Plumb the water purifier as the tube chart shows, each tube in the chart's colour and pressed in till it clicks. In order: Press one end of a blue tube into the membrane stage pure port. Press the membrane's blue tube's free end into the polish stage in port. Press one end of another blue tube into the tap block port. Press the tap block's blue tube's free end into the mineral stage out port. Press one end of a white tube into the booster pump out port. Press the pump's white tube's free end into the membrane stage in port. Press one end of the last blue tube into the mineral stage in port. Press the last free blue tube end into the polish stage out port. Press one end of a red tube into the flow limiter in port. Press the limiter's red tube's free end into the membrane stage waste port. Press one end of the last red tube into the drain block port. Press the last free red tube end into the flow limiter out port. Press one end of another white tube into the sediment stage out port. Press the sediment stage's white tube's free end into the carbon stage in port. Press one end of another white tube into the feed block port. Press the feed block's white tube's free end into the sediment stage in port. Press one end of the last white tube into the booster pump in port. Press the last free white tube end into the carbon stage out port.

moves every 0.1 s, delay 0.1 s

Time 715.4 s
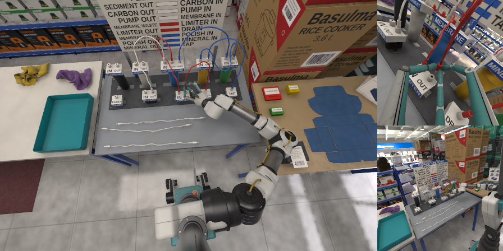C568 R493711400448536577583500556006t500485699i505504697m494504697e609680300

hold
hold
hold
R499502498496501500500
R499504498491502499500
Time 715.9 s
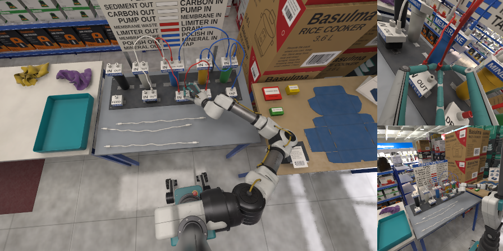C568 R493710400448536577583500556006t500485698i505504697m494504697e609680300

R499506499488503499500
R499507499488503499500e495488510
R499509499491502499500e497492507
R499510499
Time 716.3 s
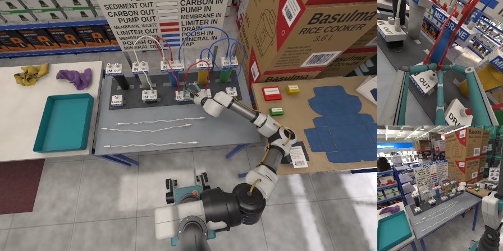C568 R493713400450545574584506553006t500485698i505504697m494504697e607678303

R498509500
R498507501
R498505500
R499504499
